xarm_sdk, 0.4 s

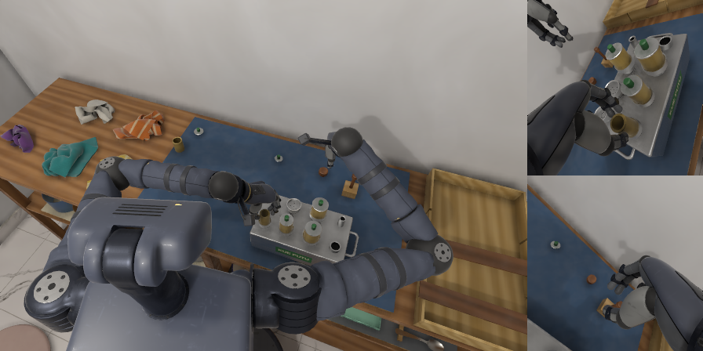R 511 -370 269, 0 0 -100, 99 -17 0, 25, tips 14 27 124, 24 67 125, 7 66 125, -10 41 66, -22 39 59. L 366 -168 195, 0 0 -100, -47 88 0, 32, tips 15 -23 124, 24 -70 125, 7 -70 125, -10 -43 56, -22 -42 51. Base. Camera -105 -173 1029, 59 1 -81, 0 -100 -1
right.set_servo_cartesian([511.0, -370.0, 269.1, 179.8, 0.2, 80.2])
right.set_gripper_position(217)
right.move_thumb(14.4, 27.1, 124.5)
right.move_index(23.8, 66.8, 125.5)
right.move_middle(6.7, 66.5, 125.1)
right.move_ring(-9.8, 40.7, 66.4)
right.move_little(-21.6, 39.4, 59.0)
left.set_servo_cartesian([366.0, -168.4, 195.2, 179.9, -0.2, -152.1])
left.set_gripper_position(280)
left.move_thumb(15.0, -23.1, 124.4)
left.move_index(24.0, -69.6, 125.4)
left.move_middle(6.7, -69.8, 125.3)
left.move_ring(-10.0, -43.0, 55.9)
left.move_little(-21.8, -41.6, 50.7)
base.move(0.0, 0.0, 0.0)

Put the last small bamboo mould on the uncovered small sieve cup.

right.set_servo_cartesian([510.9, -370.0, 269.1, 179.8, 0.2, 80.2])
right.set_gripper_position(218)
right.move_thumb(14.5, 27.0, 124.5)
right.move_index(23.7, 67.1, 125.4)
right.move_little(-21.7, 39.3, 58.5)
left.set_servo_cartesian([393.7, -135.4, 228.5, 179.9, -0.1, -150.4])
left.set_gripper_position(405)
left.move_thumb(15.0, -16.8, 124.4)
left.move_index(23.9, -76.8, 125.4)
left.move_middle(6.7, -76.4, 125.2)
left.move_ring(-10.0, -41.0, 61.5)
left.move_little(-21.8, -40.0, 55.3)
